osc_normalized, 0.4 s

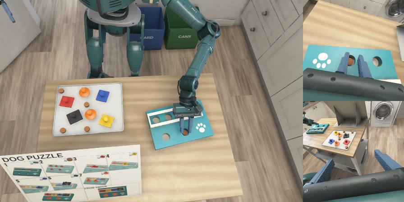R 289 -392 243, 68 53 -51, 62 -79 0, 110. L 592 421 63, 70 12 -71, 17 -98 1, 24. Base. Camera 833 237 876, -41 3 -91, -8 99 7

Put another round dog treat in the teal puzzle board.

[0.000, 0.000, 0.000, 0.000, 0.000, 0.000, -1.00, 0.032, -0.521, 0.097, 0.002, 0.010, -0.081, 0.56, 0.000, 0.000, 0.000]
